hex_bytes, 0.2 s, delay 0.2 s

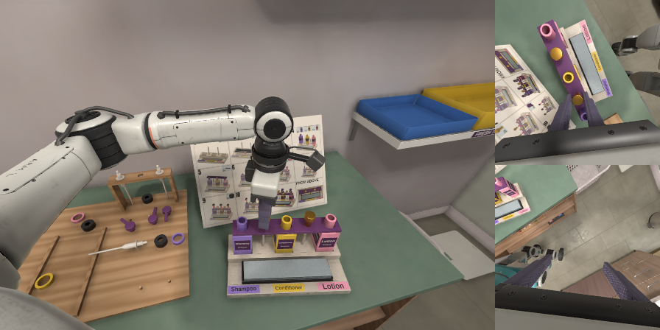R 470 190 -62, 0 100 0, 90 0 -44, 128. L 43 418 328, 0 100 0, -23 0 -97, 29. Base. Head 26 38. Camera 576, 0 62 79, 100 0 0

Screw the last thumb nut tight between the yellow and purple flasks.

8008008008008008000007FE8048008057FF2D8C6B800800800800800
